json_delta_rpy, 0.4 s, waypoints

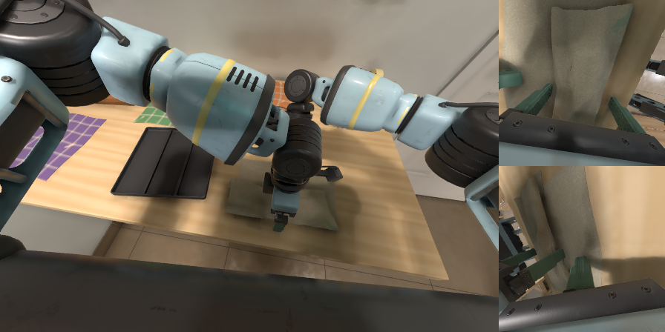R 496 -76 20, -53 5 -85, 84 -7 -53, 0. L 385 -53 17, -1 -1 -100, -100 10 1, 105. Base. Head 5 55. Camera 208 6 430, 57 5 -82, 9 -100 0

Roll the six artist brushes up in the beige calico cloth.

{"right": {"position": {"x": 0.0, "y": -0.1, "z": -3.5}, "rotation": {"roll": -0.2, "pitch": 0.8, "yaw": -0.1}, "grip": 0.04}, "left": {"position": {"x": 0.0, "y": -0.2, "z": 0.4}}}
